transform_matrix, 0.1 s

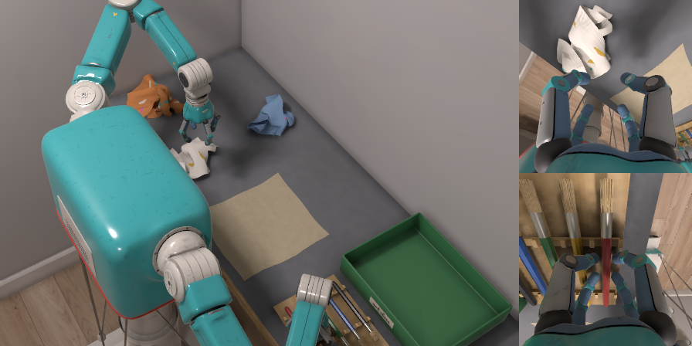R 254 -407 28, 1 1 -100, -68 74 0, 30, tips 0 -21 123, 22 0 123, 0 22 123, -22 0 123. L 316 197 172, 1 -1 -100, 100 -1 1, 59, tips 0 37 123, 36 0 123, 0 -36 123, -36 0 123. Base. Camera -270 -937 1484, 37 53 -76, 83 -55 2
right matrix: -0.736 -0.677 0.012 0.254 -0.676 0.736 0.013 -0.407 -0.018 0.001 -1.000 0.028; gripper: 0.030; thumb: 0.000 -0.021 0.123; index: 0.022 0.000 0.123; middle: 0.000 0.022 0.123; ring: -0.022 0.000 0.123
left matrix: 0.005 1.000 0.007 0.316 1.000 -0.005 -0.012 0.197 -0.012 0.007 -1.000 0.172; gripper: 0.059; thumb: 0.000 0.037 0.123; index: 0.036 0.000 0.123; middle: 0.000 -0.036 0.123; ring: -0.036 0.000 0.123
base: 0.000 0.000 0.000

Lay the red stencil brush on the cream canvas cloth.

right matrix: -0.736 -0.677 0.013 0.254 -0.677 0.736 0.013 -0.407 -0.018 0.001 -1.000 0.024; gripper: 0.029; index: 0.021 0.000 0.123; middle: 0.000 0.021 0.123; ring: -0.021 0.000 0.123
left gripper: 0.060; thumb: 0.000 0.037 0.124; index: 0.037 0.000 0.124; middle: 0.000 -0.037 0.124; ring: -0.037 0.000 0.124
